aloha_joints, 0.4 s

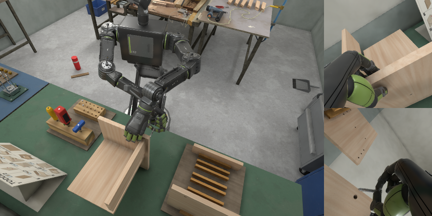R joints 80 -13 -104 62 -27 -54 18, 641 205 1065, 96 -18 22, 19 98 -1, 0, tips 18 36 107, 19 53 108, 7 44 66, -10 42 58, -21 41 53. L joints 104 23 -99 55 97 -53 24, 698 115 1087, 2 -18 -98, -97 22 -6, 11, tips 17 -32 123, 21 -58 125, 7 -59 125, -12 -59 121, -26 -59 109. Torso joints 416. Base. Camera 1086 289 1778, -63 -8 -77, -19 98 6
[1.818, 0.393, -1.734, 0.952, 1.694, -0.926, 0.415, 0.12, 0.017, -0.032, 0.123, 0.021, -0.058, 0.125, 0.007, -0.059, 0.125, -0.012, -0.059, 0.121, -0.026, -0.059, 0.109, 1.396, -0.218, -1.815, 1.078, -0.476, -0.950, 0.317, 0.00, 0.018, 0.036, 0.107, 0.019, 0.053, 0.108, 0.007, 0.044, 0.066, -0.010, 0.042, 0.058, -0.021, 0.041, 0.053, 0.416, 0.000, 0.000, 0.000]

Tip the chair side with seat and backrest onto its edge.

[1.814, 0.394, -1.738, 0.952, 1.694, -0.931, 0.414, 0.00, 0.022, -0.078, 0.095, 0.019, -0.032, 0.111, 0.005, -0.043, 0.117, -0.011, -0.053, 0.119, -0.027, -0.056, 0.108, 1.398, -0.212, -1.813, 1.084, -0.475, -0.949, 0.316, 0.00, 0.018, 0.039, 0.106, 0.020, 0.051, 0.107, 0.007, 0.044, 0.068, -0.010, 0.042, 0.060, -0.021, 0.040, 0.054, 0.416, 0.000, 0.000, 0.000]
